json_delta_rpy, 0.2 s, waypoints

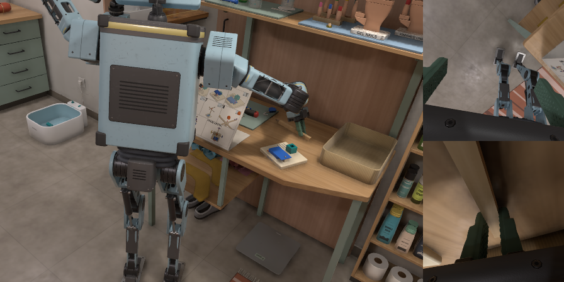R 311 -669 21, -36 -36 -86, 70 -71 0, 15. L 380 261 358, 0 0 -100, 0 -100 0, 110. Base. Camera -1281 -305 900, 85 4 -53, 10 -99 8

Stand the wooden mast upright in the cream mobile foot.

{"right": {"position": {"x": 0.1, "y": 1.2, "z": 23.1}, "rotation": {"roll": 1.0, "pitch": -0.5, "yaw": -0.5}, "grip": 0.00}, "left": {"position": {"x": -0.1, "y": 0.2, "z": 0.0}}}
